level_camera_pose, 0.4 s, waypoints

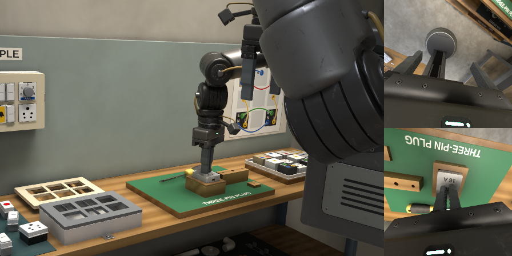R 69 400 1272, 0 100 0, -48 0 -88, 8. L 141 117 884, 0 100 0, 56 0 83, 110. Camera 1344, 2 22 98, 100 -7 0
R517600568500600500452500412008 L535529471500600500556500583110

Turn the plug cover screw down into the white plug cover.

R517600568500600500401499490000 L535529471500600500557500582110
